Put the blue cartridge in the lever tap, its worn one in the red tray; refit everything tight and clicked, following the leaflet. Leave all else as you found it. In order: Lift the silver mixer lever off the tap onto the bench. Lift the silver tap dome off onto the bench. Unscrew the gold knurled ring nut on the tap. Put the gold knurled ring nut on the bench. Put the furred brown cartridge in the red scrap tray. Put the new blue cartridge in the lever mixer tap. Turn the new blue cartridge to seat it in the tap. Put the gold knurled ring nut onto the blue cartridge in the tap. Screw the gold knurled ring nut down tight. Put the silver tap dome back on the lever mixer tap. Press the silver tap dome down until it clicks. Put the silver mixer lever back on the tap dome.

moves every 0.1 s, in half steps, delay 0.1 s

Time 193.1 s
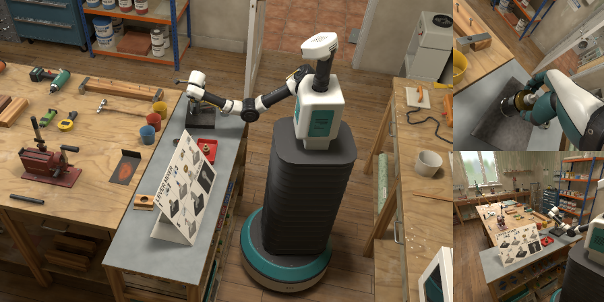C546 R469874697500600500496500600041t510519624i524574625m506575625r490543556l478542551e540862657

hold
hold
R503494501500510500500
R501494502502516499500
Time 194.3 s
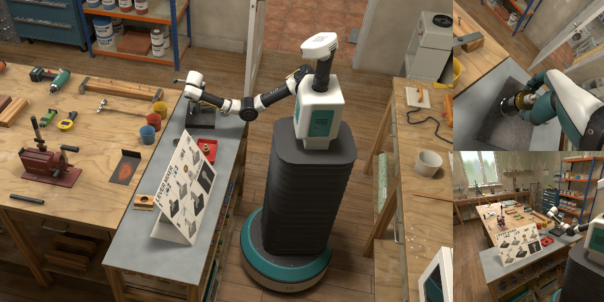C546 R469874697500600500505500600041t513518625i524574625m506575625r490543556l478542551e539860657

R503492501t500497500i500503500m500503500
Rt500496500i500505500m500505500
R503490498t502487499i500514500m500513500r500500503l501498503
R503474498t503488499i500510500m500508500r500499504l500499503
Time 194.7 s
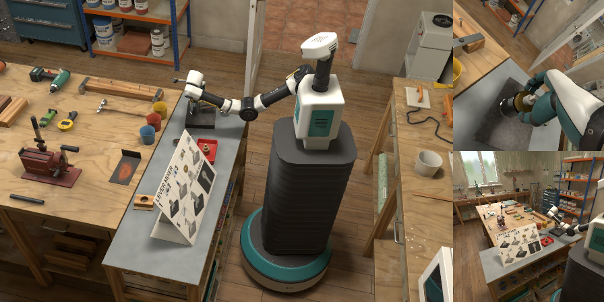C546 R469874698500600501505499600051t513513625i524579625m506580625r490543556l478542551e539860657

R508458497499500503500t502496500i500504500m500503500r500498507l500499504
R532466494500502512500t501498500i500503500m500503500l500499502
R560488490502506522500r500501503l500499502
R586514485505508533500t500499500r500500502l500500502
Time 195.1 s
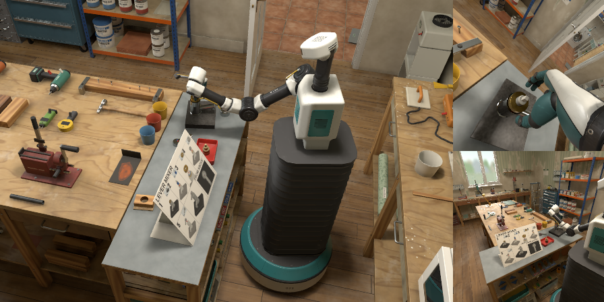C546 R473868697495600501506500600069t515504624i524588625m506588625r490540563l478540555e539861657

R600528485506508539500r500500502l500500502
R607538488504508540500
R604540492504510540500r500499501l500500501
R604544499506510542500l501500501
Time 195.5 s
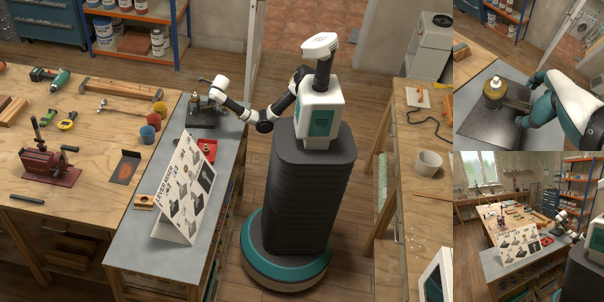C546 R491874695468595505512498599071t515503624i524589625m506589625r490541565l478540558e560879654

R598546508506510542500
R593550518506510542500
R583548525505510537500l500499501
R563538524504506528500
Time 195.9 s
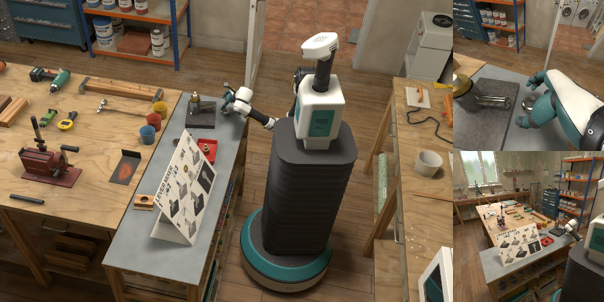C546 R510884698443581512519499598071t515503624i524589625m506589625r490540566l479540558e593890653

R544528517501504521500
R522516508500502512500
R507504500500502504500
hold
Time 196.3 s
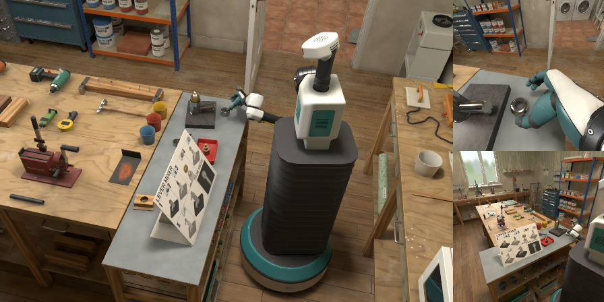C546 R518889701433573515522500598071t515503624i524589625m506589625r490540566l478539559e615890659

hold
hold
hold
R499498498
R497502499
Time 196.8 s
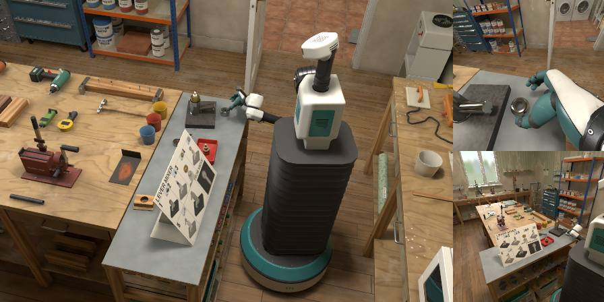C546 R518889701433573515522500597071t515503624i524589625m506589625r490540566l478539559e615890659

R496502500
hold
hold
hold
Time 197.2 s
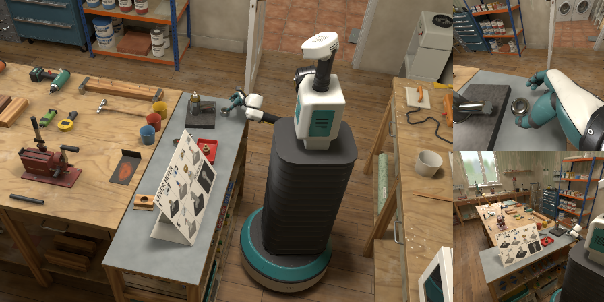C546 R517889701433573515522500597071t515503624i524589625m506589625r490540566l478539559e615890660

R488518500
R476540504501500502500
R472550504
R476548504t500507500i500493500m500494500
R484542501t500513500i500487500m500488500
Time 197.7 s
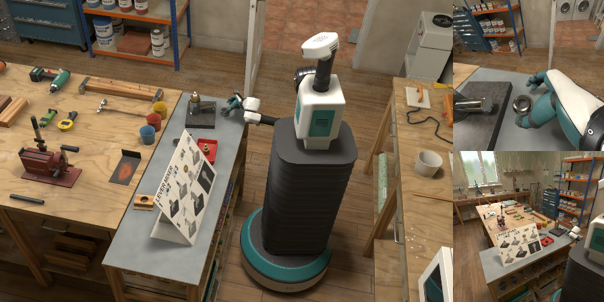C546 R513896702433573515522500597071t515503624i524589625m506589625r490540566l478539559e614890660

R491534501t500513500i500488500m500488500
R497520499t500511500i500495500m500490500
Rt500499500m501500500
Rt500507499i499496499m500497499r500501499
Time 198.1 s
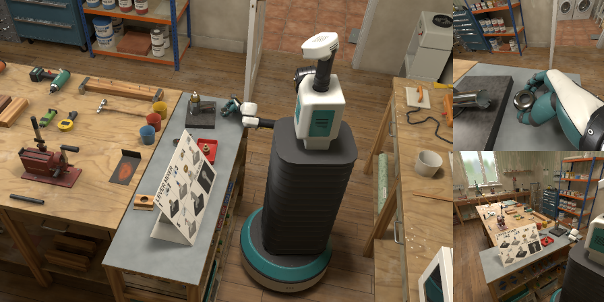C546 R511903703433572516522499597050t515513624i524578625m506579626r490540566l478539559e614890660

Rt500515498i499492499m500493498r500500497l501500497
R498502497t500521497i498489499m499491498
R498488497r500500497
R499466498499498498500t501521497i498488499m500490498r500500497l501501498
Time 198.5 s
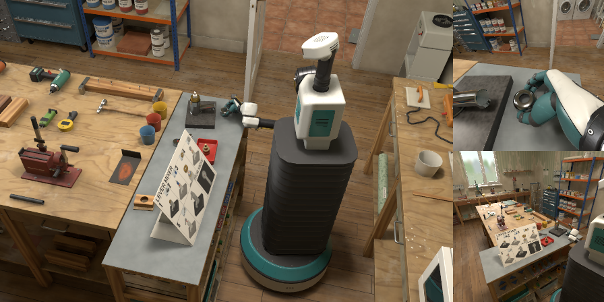C546 R511903703433572516522499597049t516514624i524578625m506578625r490540563l479539557e615890660

R496442500r500500497l501501498
R489424505500494500500r500500497l500500498
R483412511500490500500i499490498r500500497l500500498
R478400517500488500500
